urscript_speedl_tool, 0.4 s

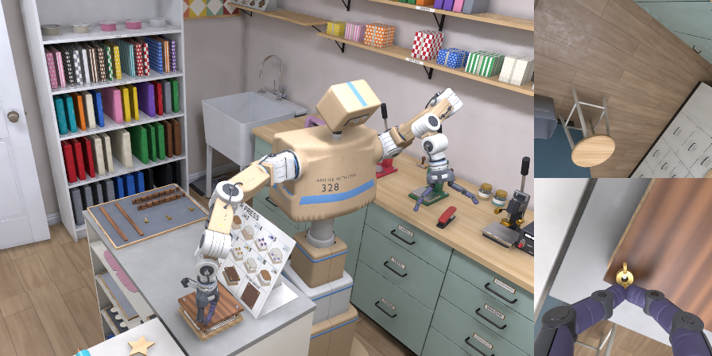R -131 1086 1055, -2 100 4, 45 -3 89, 0, tips 0 -5 145, 0 8 146. L 677 838 1379, 26 91 -33, 88 -37 -30, 126, tips 0 101 127, 0 -100 130. Base. Camera 2031, 3 48 88, 100 -5 0

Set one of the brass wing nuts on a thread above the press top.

speedl(in_tool([0.016, -0.024, 0.000, -0.08, -0.06, 2.22]), a=5) # right
rq_move(255) # right
set_thumb([0.000, 0.000, 0.000]) # right
set_index([0.000, 0.000, 0.000]) # right
speedl(in_tool([0.000, 0.000, 0.001, 0.00, 0.00, 0.00]), a=5) # left
rq_move(0) # left
set_thumb([0.000, 0.000, 0.000]) # left
set_index([0.000, 0.000, 0.000]) # left
set_base([0.000, 0.000, 0.000])
